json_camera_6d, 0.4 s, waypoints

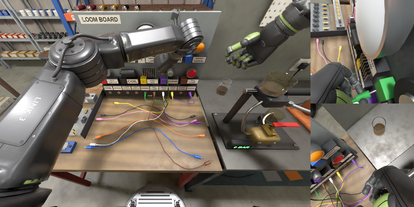R 235 -149 386, -81 33 48, 55 15 82, 11, tips 18 28 106, 17 65 108, 6 44 74, -10 40 66, -21 39 60. L 52 -181 546, 28 3 96, 93 -25 -26, 1, tips 18 -34 106, 18 -56 108, 6 -45 62, -11 -43 55, -22 -42 51. Base. Head 0 47. Camera 531, 0 -68 -73
{"right": {"position": [0.235, -0.149, 0.386], "rotation": [-0.200, -0.931, 0.306, 0.551, 0.152, 0.821], "gripper": 0.011, "thumb": [0.018, 0.028, 0.106], "index": [0.017, 0.065, 0.108], "middle": [0.006, 0.044, 0.074], "ring": [-0.010, 0.040, 0.066], "little": [-0.021, 0.039, 0.060]}, "left": {"position": [0.052, -0.181, 0.546], "rotation": [-0.232, -0.968, 0.094, 0.932, -0.249, -0.263], "gripper": 0.001, "thumb": [0.018, -0.034, 0.106], "index": [0.018, -0.056, 0.108], "middle": [0.006, -0.045, 0.062], "ring": [-0.011, -0.043, 0.055], "little": [-0.022, -0.042, 0.051]}, "base": [0.000, 0.000, 0.000], "head": [0.000, 0.822]}

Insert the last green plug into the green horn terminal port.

{"right": {"position": [0.235, -0.149, 0.386], "rotation": [-0.200, -0.931, 0.307, 0.551, 0.152, 0.821], "gripper": 0.011, "thumb": [0.018, 0.028, 0.106], "index": [0.017, 0.065, 0.107], "middle": [0.006, 0.044, 0.074], "ring": [-0.010, 0.040, 0.066], "little": [-0.021, 0.039, 0.060]}, "left": {"position": [0.052, -0.179, 0.549], "rotation": [-0.232, -0.968, 0.095, 0.932, -0.249, -0.262], "gripper": 0.000, "thumb": [0.019, -0.041, 0.104], "index": [0.020, -0.048, 0.104], "middle": [0.006, -0.045, 0.062], "ring": [-0.011, -0.044, 0.055], "little": [-0.021, -0.042, 0.051]}, "base": [0.000, 0.000, 0.000], "head": [0.002, 0.821]}
